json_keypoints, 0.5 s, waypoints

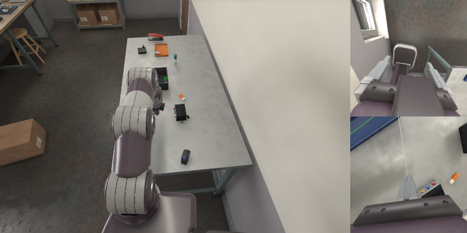R 99 -717 911, 6 -25 -97, -18 -95 24, 0. L 414 -11 1014, 0 0 -100, 0 -100 0, 94. Camera -53 -78 1714, 4 -61 -79, -100 -7 0
{"right": {"points": [91.7, -686.3, 1026.9, 101.1, -707.2, 908.7, 97.6, -726.3, 913.5]}, "left": {"points": [413.7, -11.8, 1134.2, 413.5, -68.5, 1014.1, 413.5, 45.5, 1014.4]}}

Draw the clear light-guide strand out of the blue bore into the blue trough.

{"right": {"points": [135.4, -635.4, 1037.6, 147.0, -646.7, 918.2, 136.9, -663.8, 920.6]}, "left": {"points": [413.5, -11.5, 1134.3, 413.4, -68.4, 1014.3, 413.5, 45.6, 1014.4]}}
